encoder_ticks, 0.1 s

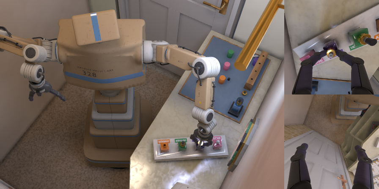R joints 159 28 -111 111 -84 59 75, 282 -226 1210, 0 0 -100, 0 100 0, 126, tips 0 -74 146, 0 74 147. L joints -44 139 6 94 -37 28 -157, 381 492 933, 0 0 -100, -33 -95 0, 20, tips 0 18 145, 0 -19 146. Torso joints 507. Base. Camera 986 245 2571, -47 -3 -88, -2 100 -2
3852,2364,781,3315,1092,2717,2900,126,0,-74,146,0,74,147,1542,3624,2112,3119,1624,2369,259,20,0,18,145,0,-19,146,507,0,0,2048

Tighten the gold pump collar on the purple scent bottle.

3852,2364,781,3315,1092,2717,2901,126,0,-74,146,0,74,147,1539,3615,2128,3116,1605,2367,347,21,0,20,145,0,-21,146,507,0,0,2048
